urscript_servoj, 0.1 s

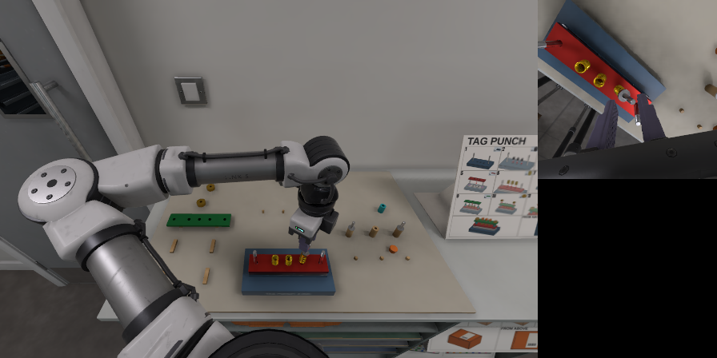R joints -55 103 75 138 -110 -90 41, 534 -89 1014, -1 0 -100, 82 -58 -1, 26. Torso joints 657. Base. Head 0 42. Camera 254 0 1455, 74 0 -67, 0 -100 0
servoj([-0.9631, 1.7970, 1.3172, 2.4066, -1.9191, -1.5657, 0.7157])
rq_move(195)
set_torso([0.657])
set_base([0.000, 0.000, 0.0000])
set_head([-0.0014, 0.7344])

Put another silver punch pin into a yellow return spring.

servoj([-0.9441, 1.7849, 1.3227, 2.3993, -1.9073, -1.5744, 0.7746])
set_head([-0.0016, 0.7356])
